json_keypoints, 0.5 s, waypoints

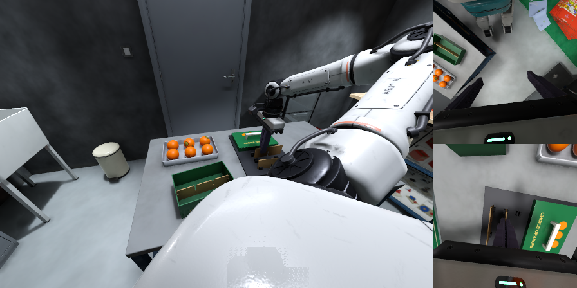R 149 -633 78, 1 0 -100, 61 -79 0, 2. L 438 47 440, 0 0 -100, 0 100 0, 128. Base. Head -64 35. Camera 108 -79 476, 35 -73 -58, -90 -43 0
{"right": {"points": [148.3, -632.3, 198.0, 142.4, -623.9, 77.9, 155.6, -641.1, 78.0]}, "left": {"points": [438.4, 47.2, 560.0, 438.5, 121.2, 439.9, 438.4, -26.8, 440.0]}, "base": [0.0, 0.0, 0.000], "head": [-1.122, 0.619]}

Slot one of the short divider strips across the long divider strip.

{"right": {"points": [157.9, -614.1, 259.7, 150.1, -608.4, 139.6, 167.0, -619.0, 139.7]}}
